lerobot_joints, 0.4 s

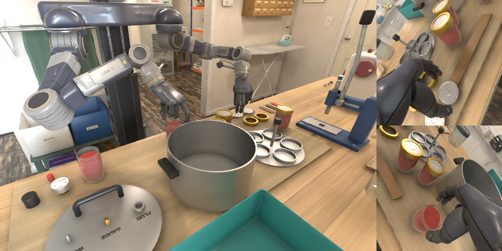R joints 20 66 -76 113 42 -89 50, 418 28 110, -1 0 -100, 86 51 -1, 68, tips 15 5 124, 24 88 126, 6 88 125, -10 40 64, -22 40 57. L joints 101 72 -90 104 94 -64 -37, 387 380 61, -1 0 -100, -82 57 0, 68, tips 15 -5 125, 24 -88 125, 7 -88 126, -10 -40 66, -22 -39 60. Torso joints 591. Base. Camera 966 -279 450, -72 48 -50, 55 83 0
{"right_j1.pos": 20.1, "right_j2.pos": 65.7, "right_j3.pos": -76.0, "right_j4.pos": 113.0, "right_j5.pos": 42.2, "right_j6.pos": -88.6, "right_j7.pos": 50.1, "right_grip.pos": 71, "right_thumb_x.pos": 15.3, "right_thumb_y.pos": 5.0, "right_thumb_z.pos": 124.5, "right_index_x.pos": 24.0, "right_index_y.pos": 88.3, "right_index_z.pos": 125.5, "right_middle_x.pos": 6.2, "right_middle_y.pos": 87.9, "right_middle_z.pos": 125.2, "right_ring_x.pos": -9.8, "right_ring_y.pos": 40.4, "right_ring_z.pos": 64.3, "right_little_x.pos": -21.9, "right_little_y.pos": 40.1, "right_little_z.pos": 56.7, "left_j1.pos": 101.4, "left_j2.pos": 72.5, "left_j3.pos": -89.9, "left_j4.pos": 104.1, "left_j5.pos": 94.2, "left_j6.pos": -63.7, "left_j7.pos": -36.5, "left_grip.pos": 71, "left_thumb_x.pos": 14.7, "left_thumb_y.pos": -5.1, "left_thumb_z.pos": 124.6, "left_index_x.pos": 23.9, "left_index_y.pos": -88.0, "left_index_z.pos": 125.5, "left_middle_x.pos": 6.6, "left_middle_y.pos": -88.1, "left_middle_z.pos": 125.6, "left_ring_x.pos": -10.0, "left_ring_y.pos": -40.0, "left_ring_z.pos": 66.3, "left_little_x.pos": -21.7, "left_little_y.pos": -38.7, "left_little_z.pos": 59.6, "t1.pos": 591.2, "forward.pos": 0.0, "left.pos": 0.0, "turn_left.pos": 0.0}

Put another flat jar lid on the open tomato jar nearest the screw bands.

{"right_j1.pos": 20.2, "right_j2.pos": 66.0, "right_j3.pos": -75.5, "right_j4.pos": 113.1, "right_j5.pos": 42.7, "right_j6.pos": -88.9, "right_j7.pos": 49.9, "right_grip.pos": 74, "right_thumb_x.pos": 15.3, "right_thumb_y.pos": 2.1, "right_thumb_z.pos": 124.5, "right_index_x.pos": 24.0, "right_index_y.pos": 91.4, "right_index_z.pos": 125.5, "right_middle_x.pos": 6.2, "right_middle_y.pos": 91.0, "right_middle_z.pos": 125.2, "right_ring_x.pos": -9.8, "right_ring_y.pos": 40.2, "right_ring_z.pos": 66.1, "right_little_x.pos": -21.5, "right_little_y.pos": 40.0, "right_little_z.pos": 57.8, "left_j1.pos": 101.5, "left_j2.pos": 72.3, "left_j3.pos": -90.1, "left_j4.pos": 104.2, "left_j5.pos": 94.0, "left_j6.pos": -63.6, "left_j7.pos": -36.5, "left_grip.pos": 71, "left_thumb_x.pos": 14.6, "left_thumb_y.pos": -5.3, "left_thumb_z.pos": 124.7, "left_index_x.pos": 23.8, "left_index_y.pos": -87.8, "left_index_z.pos": 125.5, "left_middle_x.pos": 6.6, "left_middle_y.pos": -87.9, "left_middle_z.pos": 125.6, "left_ring_x.pos": -10.1, "left_ring_y.pos": -40.1, "left_ring_z.pos": 65.6, "left_little_x.pos": -21.5, "left_little_y.pos": -38.6, "left_little_z.pos": 59.6, "t1.pos": 591.2, "forward.pos": -0.2, "left.pos": -0.1, "turn_left.pos": 0.0}
